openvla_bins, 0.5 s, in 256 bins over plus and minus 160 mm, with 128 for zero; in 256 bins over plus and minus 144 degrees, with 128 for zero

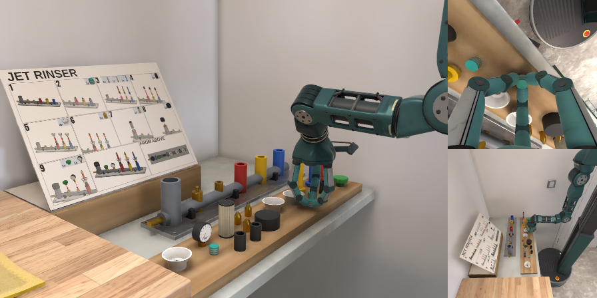R 202 118 982, 0 97 25, -38 23 -90, 11, tips 0 -14 151, 12 7 151, -12 7 151. Base. Camera 382, 0 -97 -25

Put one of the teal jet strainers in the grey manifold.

128 114 124 128 128 128 42 128 127 129 129 129 130 127 129 130 128 128 128
